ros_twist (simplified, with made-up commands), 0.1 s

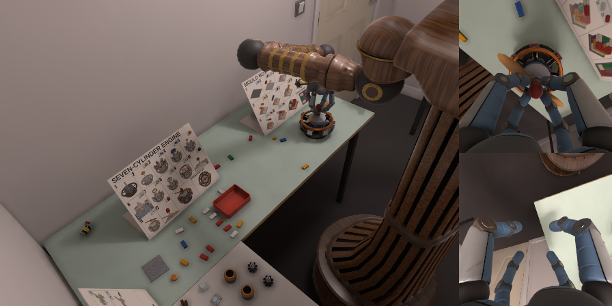R 529 -360 928, 0 0 -100, 77 64 0, 83, tips 0 -51 178, 52 0 179, 0 51 178, -52 0 179. L 536 -7 957, 0 0 -100, 96 29 0, 35, tips 0 28 179, 27 0 179, 0 -27 178, -28 0 179. Base. Camera -408 981 1965, 64 -32 -70, -52 -85 -9

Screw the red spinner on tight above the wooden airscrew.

right_twist: {linear: {x: 0.000, y: 0.000, z: 0.000}, angular: {x: 0.00, y: 0.00, z: 0.00}}
right_gripper: {position: 0.083}
right_thumb: {thumb_x: 0.000, thumb_y: 0.000, thumb_z: 0.000}
right_index: {index_x: 0.000, index_y: 0.000, index_z: 0.000}
right_middle: {middle_x: 0.000, middle_y: 0.000, middle_z: 0.000}
right_ring: {ring_x: 0.000, ring_y: 0.000, ring_z: 0.000}
left_twist: {linear: {x: 0.000, y: 0.000, z: 0.000}, angular: {x: -0.01, y: 0.01, z: 1.81}}
left_gripper: {position: 0.036}
left_thumb: {thumb_x: 0.000, thumb_y: 0.000, thumb_z: 0.000}
left_index: {index_x: 0.000, index_y: 0.000, index_z: 0.000}
left_middle: {middle_x: 0.000, middle_y: 0.000, middle_z: 0.000}
left_ring: {ring_x: 0.000, ring_y: 0.000, ring_z: 0.000}
cmd_vel: {linear: {x: 0.000, y: 0.000}, angular: {z: 0.00}}
